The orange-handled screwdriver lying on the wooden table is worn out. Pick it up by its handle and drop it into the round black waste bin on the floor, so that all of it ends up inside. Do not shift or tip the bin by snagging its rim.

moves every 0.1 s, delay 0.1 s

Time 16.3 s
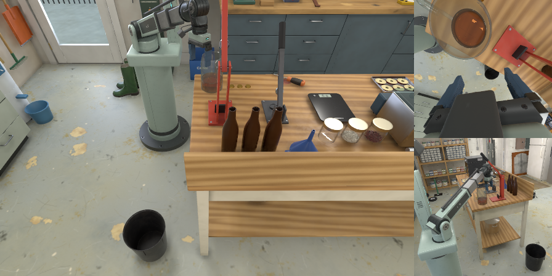C545 R495631502500600492567494426094e482583525

hold
R497497504
R493493511
R490487522499501499500
R489482530499502499500
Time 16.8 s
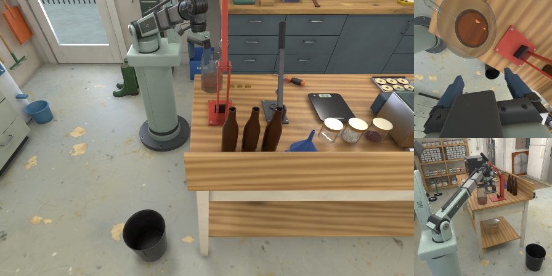C545 R493628506500600491567494426094e480581529

R491478539498505498500
R498476545496507496500
R509477550495509494500
R521480549495509493500
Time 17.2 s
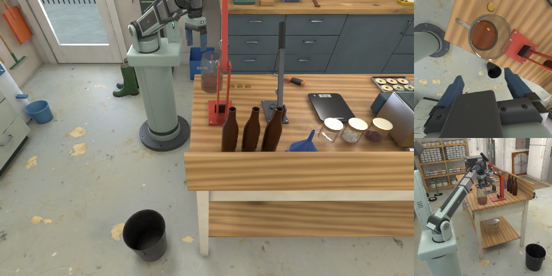C545 R492619523504599486560486421094e476575548

R533485544496509492500
R542489539497509491500
R548494532498509491500
R554497529498509490495
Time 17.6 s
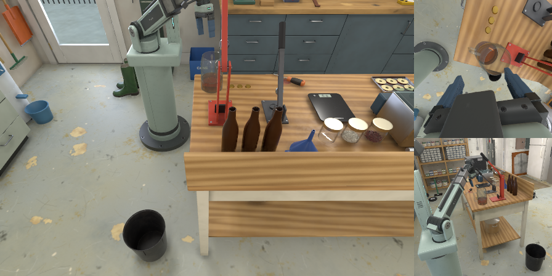C545 R508614540513597479547476415094e485572566

R556500524499510490500
R558503521501510491490
R559506516503511493500
R560508513504512494496
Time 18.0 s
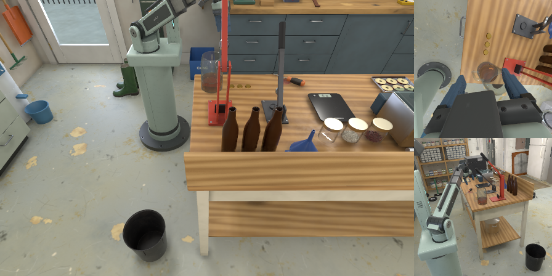C545 R531615548521595477531471409084e501573574

R558510509504513494500
R558513505504514494495
R558516501504515494500
R557518498505515495495
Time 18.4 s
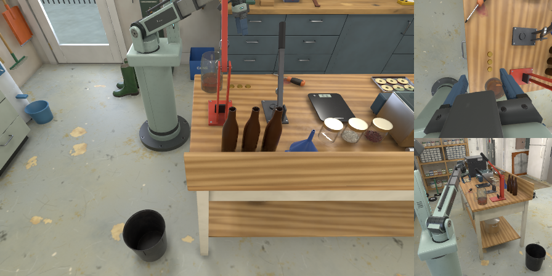C545 R555620551524594477510474404075e521577574

R557520495505516495500
R555521492505517494500
R554523490505517494500
R552525489505517495500
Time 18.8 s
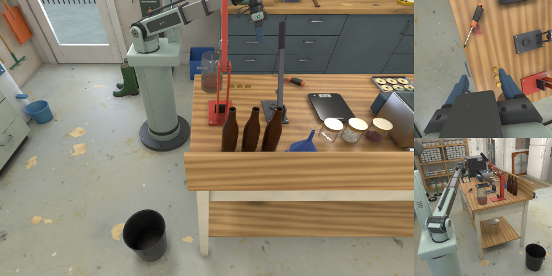C545 R578628548526594478485482403070e542583571

R551525489505517495500
R552527489505518495500
R549528489505518495500
R548531489505518495500
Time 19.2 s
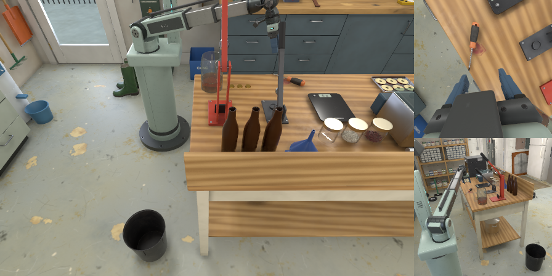C545 R599640543526594478460490409070e562593566

R547534488505517495500
R544536488504515496500
R539537488503512497500
R532535489502509497500
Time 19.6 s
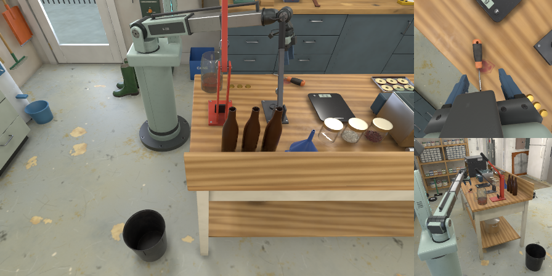C545 R617654538527594478441498420070e579605560

R524531491501505498500
R517528493
R512523494
R507518496
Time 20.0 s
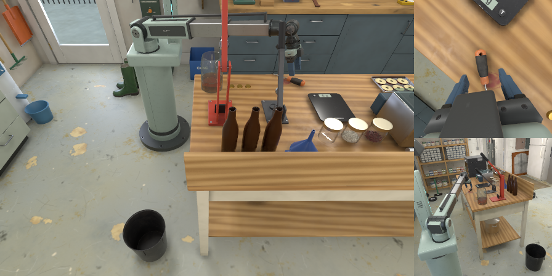C545 R625666534527594478437500422070e586616557

R504511498
R502504499
hold
hold
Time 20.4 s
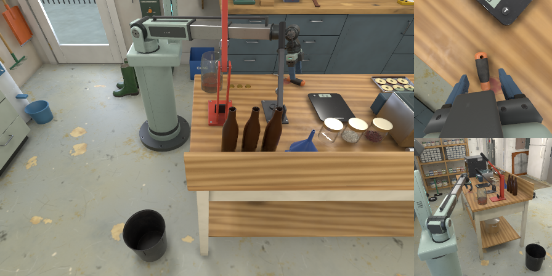C545 R626669534527594478437500422070e587618557

R500501500
R502507498500502500500
R504514497501503500480
R506518496
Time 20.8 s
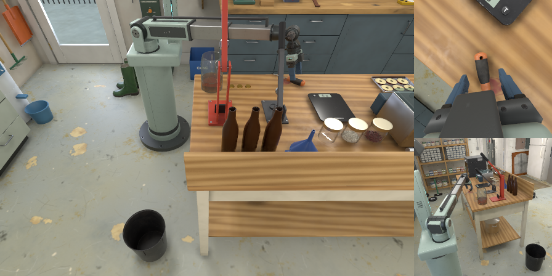C545 R627672533527594477435500424070e588621556

R505517496500501500500
R504513497
R503509498
R502505498
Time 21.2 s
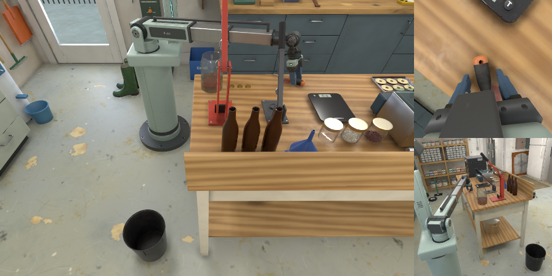C545 R628677532527594477435500424051e590626555

hold
hold
hold
hold
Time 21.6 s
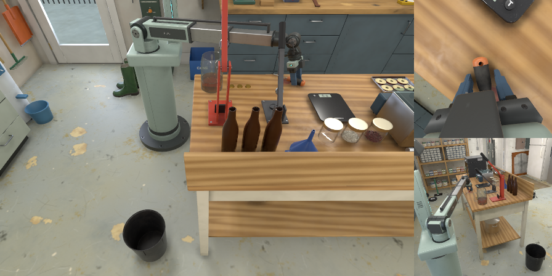C545 R628678531527594477435500424050e591626555

hold
R500500500500500500460
R500500500500500500460
R500500500500500500460
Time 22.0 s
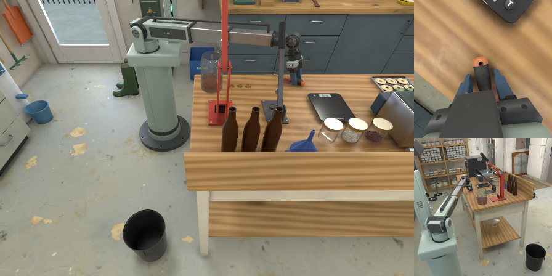C545 R628678531527594477435500424046e590626555

R500500500500500500460
R500500500500500500463
hold
R498496501
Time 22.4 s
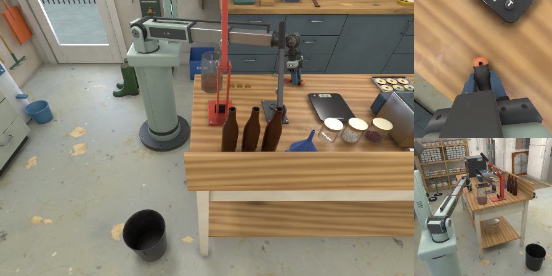C545 R628678531527594477435500424033e590626555

R496487503
R492477505
R487470507
R483468508
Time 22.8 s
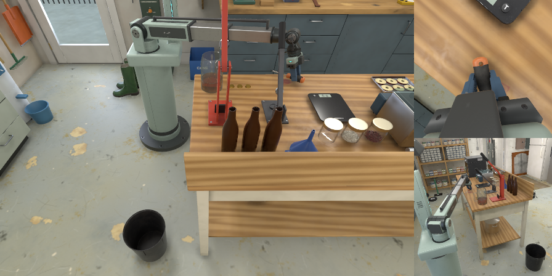C545 R625670533527594477435500424033e587619556

R482469509
R484474508
R487480506
R492488503
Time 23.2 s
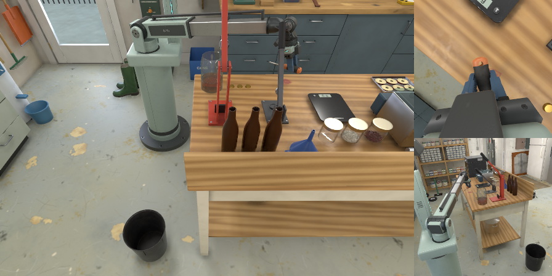C545 R619659536527594477435500424033e581610560

R496494502
hold
R500500500
hold
